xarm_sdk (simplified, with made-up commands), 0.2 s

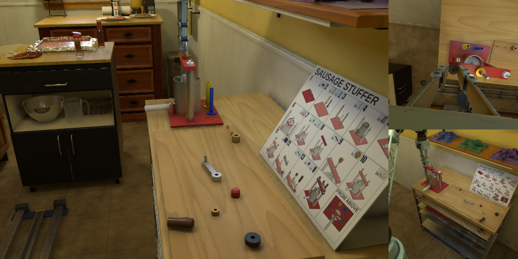R 834 417 1124, 0 -1 -100, -2 -100 1, 30. Base. Camera 656 -946 1378, 14 90 -41, 99 -16 -1
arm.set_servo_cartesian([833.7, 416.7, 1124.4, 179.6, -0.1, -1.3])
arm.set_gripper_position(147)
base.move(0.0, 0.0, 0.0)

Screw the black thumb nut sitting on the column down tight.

arm.set_servo_cartesian([833.9, 416.6, 1124.5, 179.6, -0.1, -22.1])
arm.set_gripper_position(2)
base.move(0.1, 0.0, 0.0)
